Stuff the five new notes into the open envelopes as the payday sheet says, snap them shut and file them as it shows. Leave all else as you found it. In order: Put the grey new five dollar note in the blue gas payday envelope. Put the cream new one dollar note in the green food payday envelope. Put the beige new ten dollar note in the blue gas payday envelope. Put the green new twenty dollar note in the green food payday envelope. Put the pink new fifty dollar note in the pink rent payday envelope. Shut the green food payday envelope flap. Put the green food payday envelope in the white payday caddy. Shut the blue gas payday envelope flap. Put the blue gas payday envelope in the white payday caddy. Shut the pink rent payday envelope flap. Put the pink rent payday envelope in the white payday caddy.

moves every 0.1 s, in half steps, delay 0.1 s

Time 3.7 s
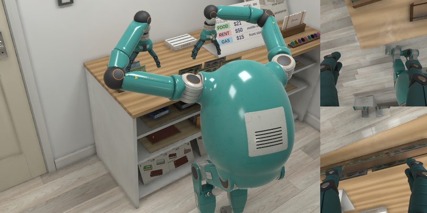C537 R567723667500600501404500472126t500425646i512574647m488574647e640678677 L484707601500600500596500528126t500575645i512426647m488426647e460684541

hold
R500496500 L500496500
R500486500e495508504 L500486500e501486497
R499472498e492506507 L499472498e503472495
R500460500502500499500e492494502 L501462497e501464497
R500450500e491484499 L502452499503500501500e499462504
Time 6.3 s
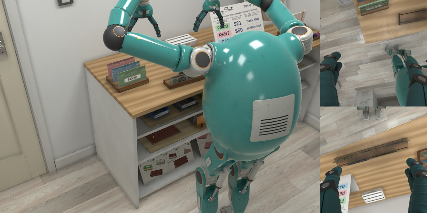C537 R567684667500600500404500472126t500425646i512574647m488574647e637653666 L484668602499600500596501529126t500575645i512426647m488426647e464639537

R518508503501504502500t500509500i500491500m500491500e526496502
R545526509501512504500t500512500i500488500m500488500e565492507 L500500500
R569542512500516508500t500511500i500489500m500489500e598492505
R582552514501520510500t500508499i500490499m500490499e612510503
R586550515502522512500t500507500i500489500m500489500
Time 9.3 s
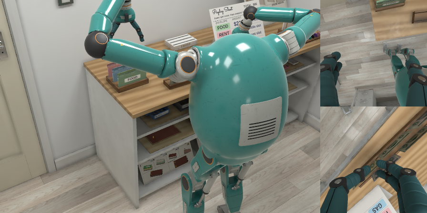C537 R600723674476596510405474515011t500485645i512514646m488513647e688664645 L464668587499600500594501535126t500575645i512426647m488426647e450639523

B497536519
B497537519
B497538519
B497537518
B498536518
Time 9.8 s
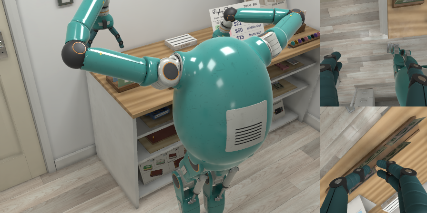C537 R574723666475596508404474508012t500485646i512514646m488514647e664664644 L444668570499600500591501541126t500575645i512426647m488426647e434639505

B498535518
B497534517
B497532516
B498528514
B499525513
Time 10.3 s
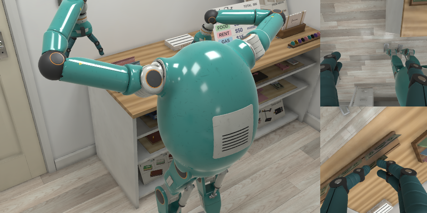C537 R550722657475596507403474502012t500485646i512514646m488514647e640664641 L426668553499600500588501547126t500575645i512426647m488426647e421639488

B499522511
B499518509
B499514507
B499509505
B499505502
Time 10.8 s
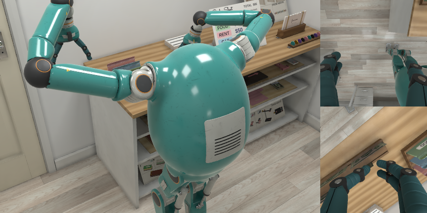C537 R537722652474596506403474498012t500485646i512514646m488514647e627664639 L417668543500600500586501550126t500575645i512426647m488426647e413639477

hold
hold
hold
hold
hold
R500520500
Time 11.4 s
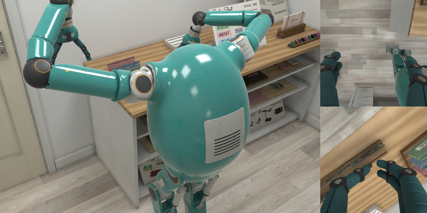C537 R536722652474596506403474498012t500485646i512514646m488514647e625664638 L417668543499600500586501550126t500575645i512426647m488426647e412639476

R500540500
R500550500
R500548500499500503500
R500546500
R500536500
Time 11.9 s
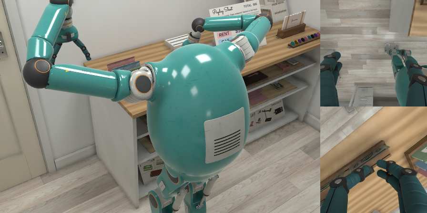C537 R536732652474596505404474498012t500485646i512514646m488514647e625668638 L417668543499600500586501550126t500575645i512426647m488426647e412639476

R500520500
hold
hold
R500500500
R500504500
R501516502
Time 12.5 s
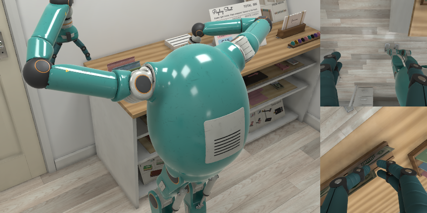C537 R536737652473596505404473498012t500485646i512514646m488514647e625671638 L417668543499600500586501550126t500575645i512426647m488426647e412639476

R501528504
R501532504
R501530502
R500526500
R500524500
